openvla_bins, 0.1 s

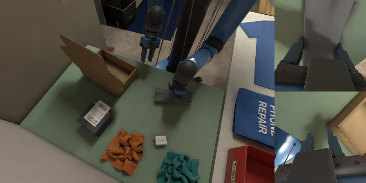R 52 -180 765, -15 77 62, -88 19 -44, 36. L 199 19 736, 1 48 88, 6 -88 48, 74. Base. Camera 702, -2 -47 -88

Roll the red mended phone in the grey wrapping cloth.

128 128 128 128 128 128 97 135 130 127 128 122 118 174 128 128 128
